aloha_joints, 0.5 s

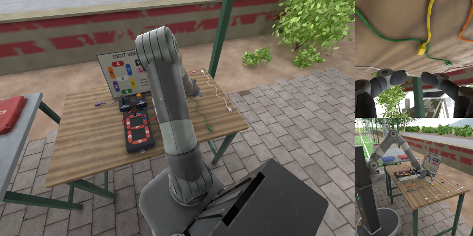R joints 16 38 -30 117 22 -13 -66, 502 -491 864, 30 -64 -71, 94 32 11, 24, tips 0 -25 158, 30 125 157, 0 23 160, -30 125 157. Torso joints 698. Base. Head -41 53. Camera -4 108 1559, 46 -39 -80, -65 -76 0
[0.279, 0.663, -0.518, 2.035, 0.387, -0.232, -1.160, 0.16, 0.000, -0.025, 0.158, 0.030, 0.125, 0.157, 0.000, 0.023, 0.160, -0.030, 0.125, 0.157, 0.698, 0.000, 0.000, 0.000, -0.707, 0.923]

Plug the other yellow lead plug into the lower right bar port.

[0.030, 0.895, -0.729, 1.934, 0.600, -0.119, -1.058, 0.16, 0.000, -0.025, 0.158, 0.030, 0.125, 0.157, 0.000, 0.023, 0.160, -0.030, 0.125, 0.157, 0.698, 0.000, 0.000, 0.000, -0.706, 0.923]
